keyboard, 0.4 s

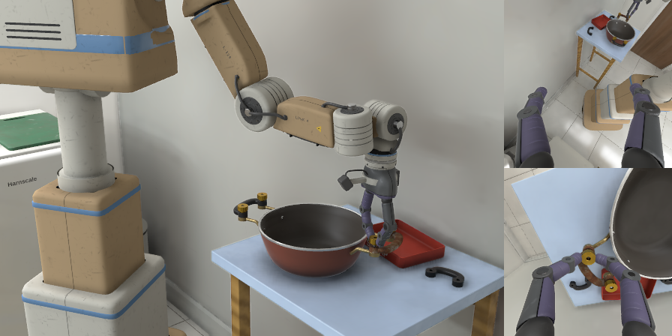R 238 541 1121, 0 100 -1, -35 1 94, 17, tips 0 -17 146, 0 17 146. L -358 301 1724, 67 66 -33, -28 -19 -94, 126, tips 0 75 146, 0 -74 147. Base. Camera 1459, 0 33 94, 100 1 0

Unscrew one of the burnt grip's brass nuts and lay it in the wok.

R> r1 w1 q45 x15
